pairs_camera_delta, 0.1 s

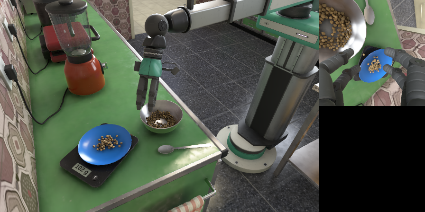R -43 -5 712, -14 97 19, -8 18 -98, 54, tips 18 -40 147, 18 30 147, -18 30 147, -18 -31 147. Camera 598, 0 -76 -65

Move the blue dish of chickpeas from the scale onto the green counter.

position x=-41 y=-18 z=+0 rotation rx=-6.5 ry=+2.2 rz=+1.2 grip=-20 thumb thumb_x=+0 thumb_y=+12 thumb_z=+0 index index_x=+0 index_y=-9 index_z=+0 middle middle_x=+0 middle_y=-9 middle_z=+0 ring ring_x=+0 ring_y=+9 ring_z=+0
